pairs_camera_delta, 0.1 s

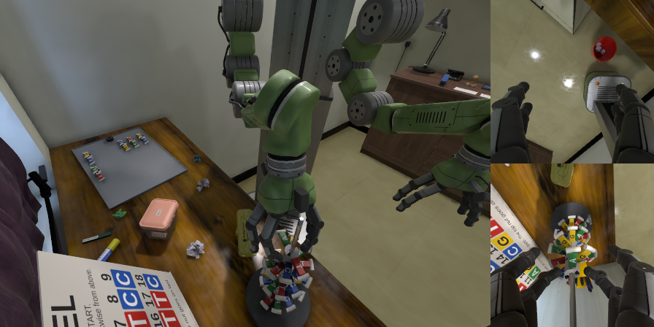R 77 148 415, 8 92 39, 93 -20 29, 105, tips 18 -57 147, 18 64 147, -18 26 147, -18 -27 146. L 467 113 558, -3 78 63, -96 -19 19, 126, tips 18 74 147, 18 -74 147, -18 -74 147, -18 74 147. Base. Camera 579, 3 -78 -63

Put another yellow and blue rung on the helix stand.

R: position x=-1 y=-15 z=-9 rotation rx=+0.9 ry=-0.4 rz=+0.5 grip=-27 thumb thumb_x=+0 thumb_y=+18 thumb_z=+0 index index_x=+0 index_y=-11 index_z=+0 middle middle_x=+0 middle_y=-4 middle_z=+0 ring ring_x=+0 ring_y=+4 ring_z=+0 | L: position x=+0 y=+0 z=+0 rotation rx=-0.1 ry=+0.0 rz=+0.0 | base forward=+0 left=+0 turn_left=+0.0
